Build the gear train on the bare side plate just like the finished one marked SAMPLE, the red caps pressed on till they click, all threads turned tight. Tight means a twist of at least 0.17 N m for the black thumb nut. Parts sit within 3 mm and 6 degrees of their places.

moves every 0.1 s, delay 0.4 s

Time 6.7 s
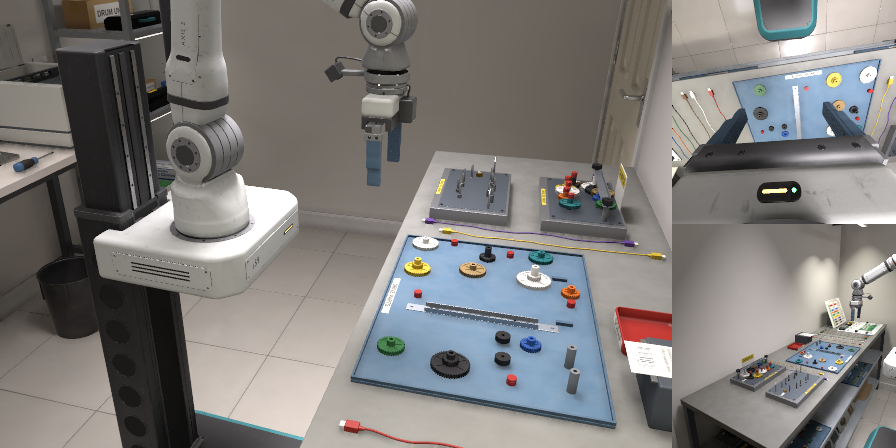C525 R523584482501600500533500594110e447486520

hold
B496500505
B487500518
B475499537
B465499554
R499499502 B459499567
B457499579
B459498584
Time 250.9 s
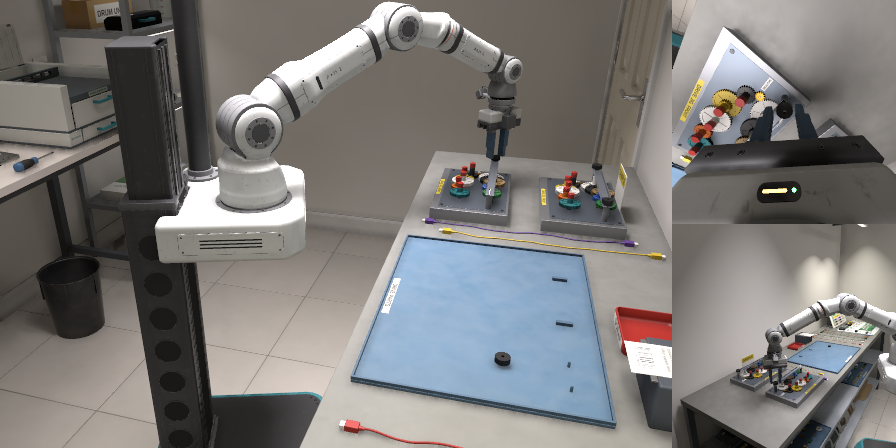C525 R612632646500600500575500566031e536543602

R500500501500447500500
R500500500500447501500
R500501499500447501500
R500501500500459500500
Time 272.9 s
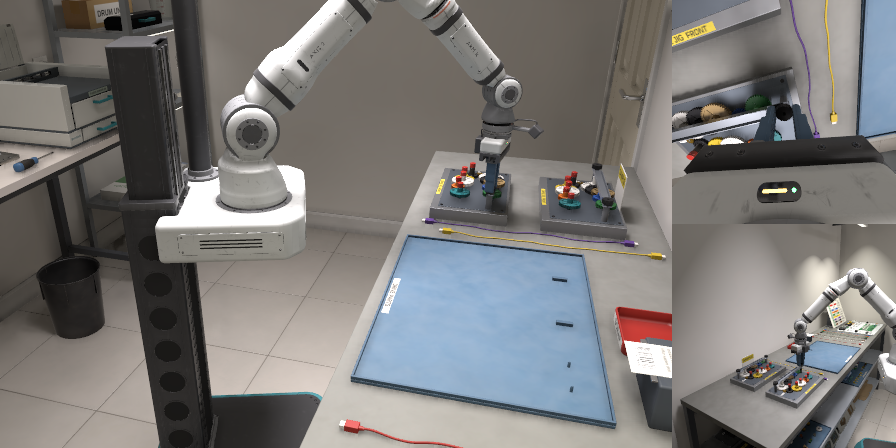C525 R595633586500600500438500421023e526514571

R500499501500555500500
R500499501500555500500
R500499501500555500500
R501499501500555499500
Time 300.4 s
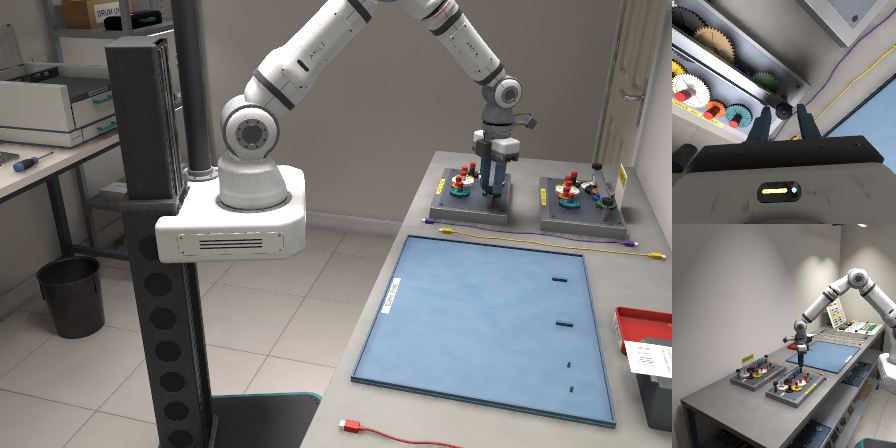C525 R595633586500600500543500410037e526514571

R500461508500485500500
R500462515500484500500
R499469524500483500500
R500478531500483500500
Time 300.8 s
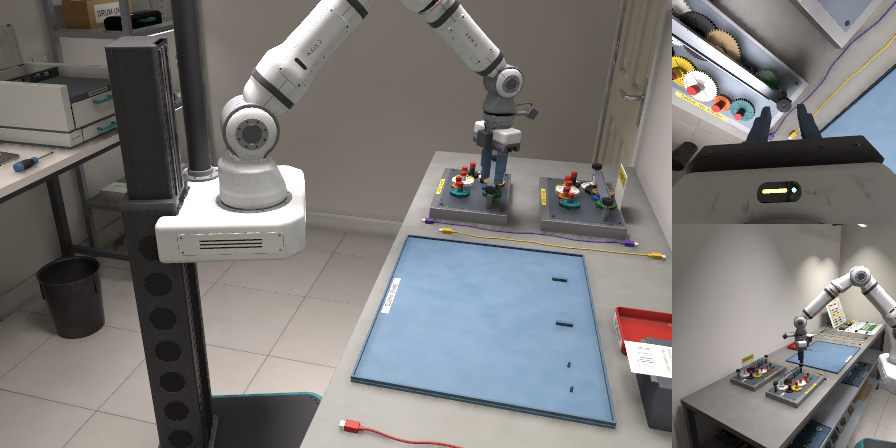C525 R595623586500600500548500412046e521509570

R500488531500484501500
R500494527500484501500
R500498519500483500500
R500499512500484500500
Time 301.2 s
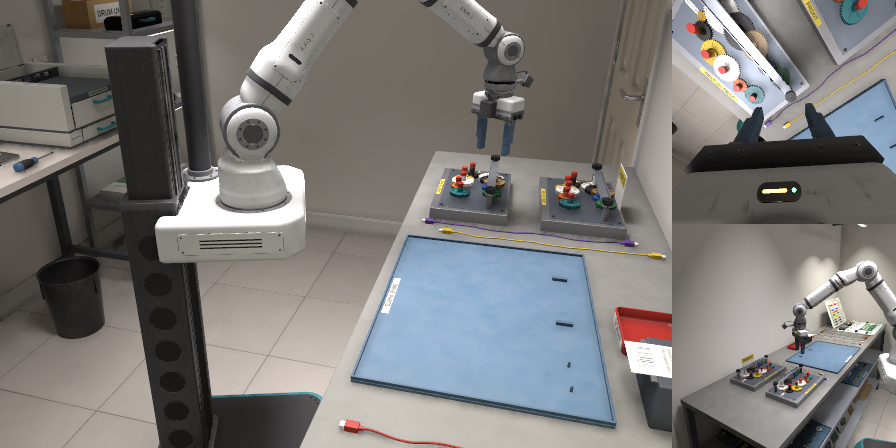C525 R595608595501600500568500427060e516506573

R500500506501491500500
R500500502501497500500
hold
hold
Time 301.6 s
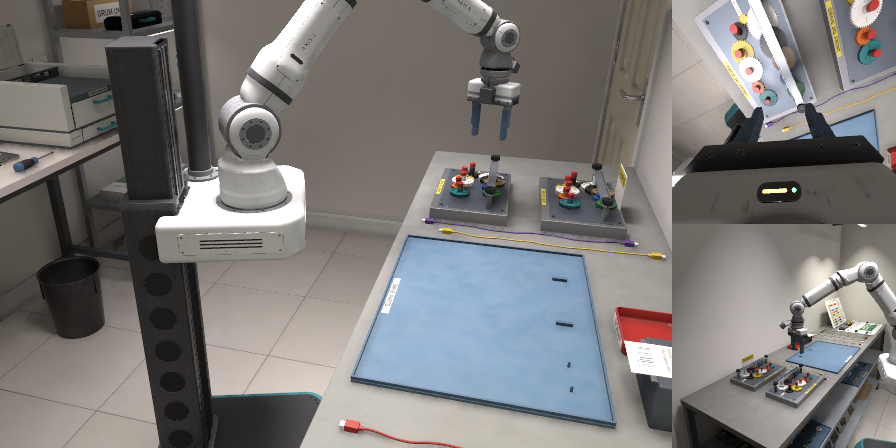C525 R595606605500600499584500446060e516507577

hold
hold
hold
hold
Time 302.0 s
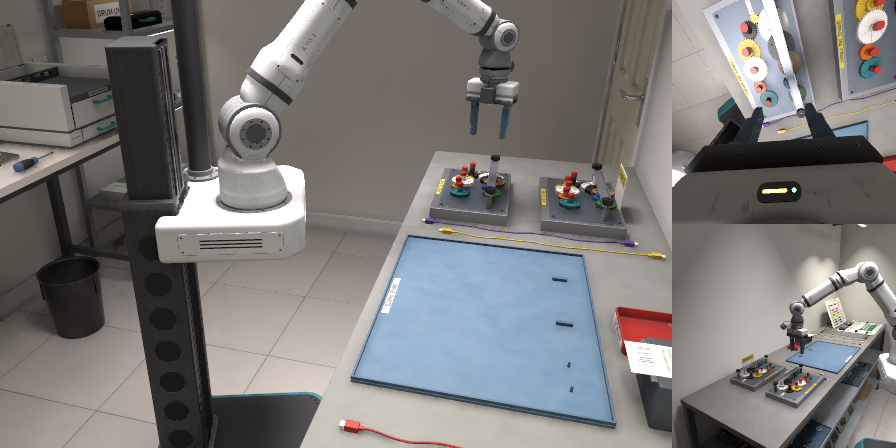C525 R595606606500600500587500451060e516507577

hold
hold
hold
hold
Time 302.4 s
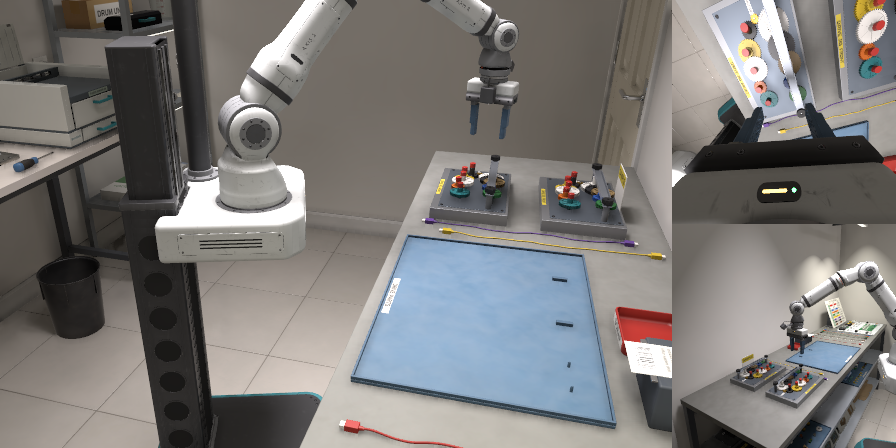C525 R595606606500600500587500450060e516507577

hold
hold
hold
hold
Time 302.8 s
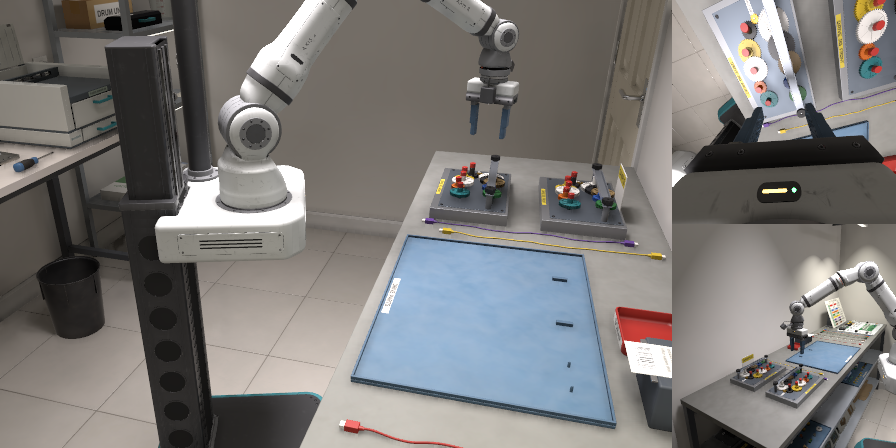C525 R595606606500600500587500450060e516507577

done
